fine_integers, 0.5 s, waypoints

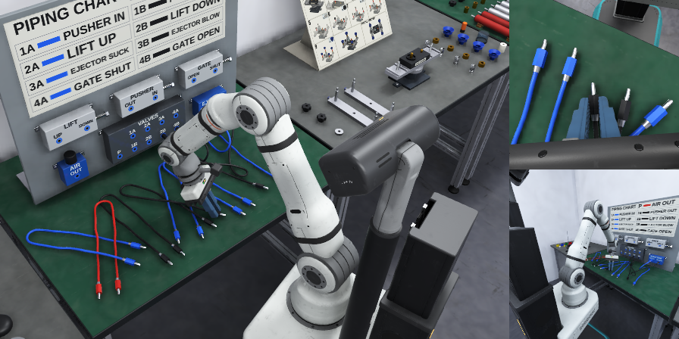R 430 -65 16, -45 -14 -88, -29 96 0, 11. Base. Camera -219 809 1222, 37 -62 -69, -83 -55 4
43027,-6509,1576,3954,-26299,980,1136,0,0,0

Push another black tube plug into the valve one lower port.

45798,-7073,8576,8368,-25353,2096,0,63,0,-4
